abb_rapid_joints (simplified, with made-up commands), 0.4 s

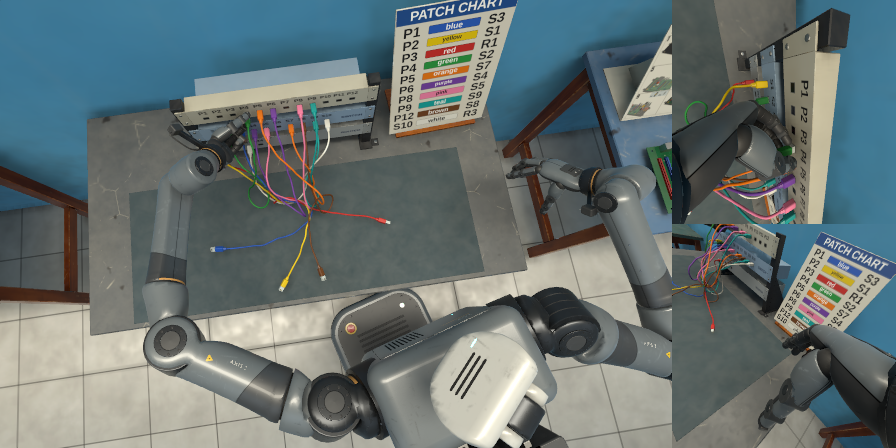R joints -52 50 53 138 97 -70 -3, 308 -419 224, -7 29 -95, 98 18 -2, 96, tips 17 -13 122, 29 106 123, 6 107 125, -18 107 121. L joints 74 67 -84 71 -45 34 -79, 742 168 295, 47 -87 -13, -29 -29 91, 18, tips 17 -28 124, 25 -61 123, 6 -65 124, -13 -40 63. Torso joints 677. Base. Camera 231 142 1196, 20 -8 -98, -40 -92 0
T_ROB_R: MoveAbsJ [-52.3,50.2,52.8,138.2,96.9,-69.9,-3.5], v10, fine, tool0;
T_ROB_R: g_MoveTo 96.0;
T_ROB_R: Set_thumb [16.9,-12.8,121.9];
T_ROB_R: Set_index [29.1,106.1,123.5];
T_ROB_R: Set_middle [5.6,107.1,124.6];
T_ROB_R: Set_ring [-18.0,106.9,121.0];
T_ROB_L: MoveAbsJ [74.0,66.6,-84.2,71.2,-45.1,33.7,-79.1], v10, fine, tool0;
T_ROB_L: g_MoveTo 18.1;
T_ROB_L: Set_thumb [16.6,-28.3,123.7];
T_ROB_L: Set_index [24.8,-61.0,122.7];
T_ROB_L: Set_middle [5.6,-64.8,124.3];
T_ROB_L: Set_ring [-13.2,-40.2,62.9];
Set_torso [677.3];
Set_base [0.0,0.0,0.0];

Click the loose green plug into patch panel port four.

T_ROB_R: MoveAbsJ [-52.2,50.5,52.6,138.1,96.8,-69.8,-3.3], v10, fine, tool0;
T_ROB_R: Set_thumb [16.8,-12.7,121.9];
T_ROB_R: Set_index [29.1,105.9,123.5];
T_ROB_R: Set_middle [5.6,107.0,124.6];
T_ROB_R: Set_ring [-18.0,106.8,121.1];
T_ROB_L: MoveAbsJ [73.7,66.4,-84.0,70.8,-44.9,33.8,-79.5], v10, fine, tool0;
T_ROB_L: g_MoveTo 24.2;
T_ROB_L: Set_thumb [16.7,-27.8,123.8];
T_ROB_L: Set_index [25.8,-73.3,125.3];
T_ROB_L: Set_middle [5.6,-65.5,124.3];
T_ROB_L: Set_ring [-13.3,-40.2,65.8];
